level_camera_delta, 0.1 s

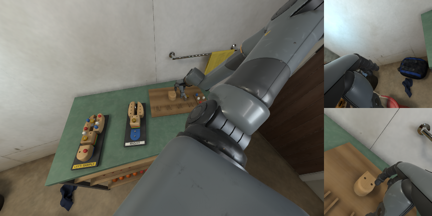R 120 513 571, -1 100 -1, -27 1 96, 41, tips 17 7 123, 27 86 125, 6 44 75, -13 40 67. L -559 272 -204, 0 100 0, 79 0 -61, 96, tips 17 13 122, 29 -106 123, 6 -107 125, -18 -107 121. Base. Head -52 50. Camera 629, 0 77 64, 100 0 0

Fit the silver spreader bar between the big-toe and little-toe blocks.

R547521534501516499501t499500500i500500500m500500501r500500501 L500500500 B500500500
